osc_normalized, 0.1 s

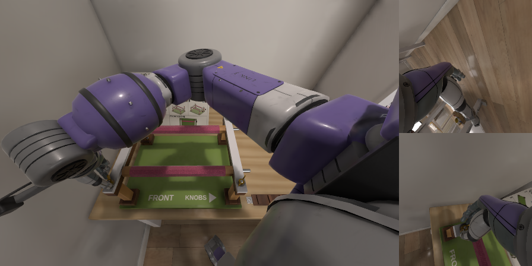R 413 66 956, -18 -2 -98, 98 12 -18, 21, tips 11 28 125, 24 63 125, 6 65 126, -10 40 66. L -196 246 483, -65 -65 -40, 31 -70 64, 96, tips 15 12 123, 21 -106 124, 4 -106 125, -13 -107 122. Base. Head -40 50. Camera 139 -49 1325, 49 -42 -76, -64 -76 0

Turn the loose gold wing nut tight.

[0.000, 0.000, 0.000, 0.000, 0.000, 0.000, 0.88, 0.007, 0.004, -0.001, 0.000, 0.000, 0.000, 0.000, 0.000, 0.000, 0.000, 0.000, 0.000, 0.000, 0.000, 0.000, 0.000, 0.000, 0.000, -1.00, 0.000, 0.000, 0.000, 0.000, 0.000, 0.000, 0.000, 0.000, 0.000, 0.000, 0.000, 0.000, 0.000, 0.000, 0.000, 0.000, 0.000]
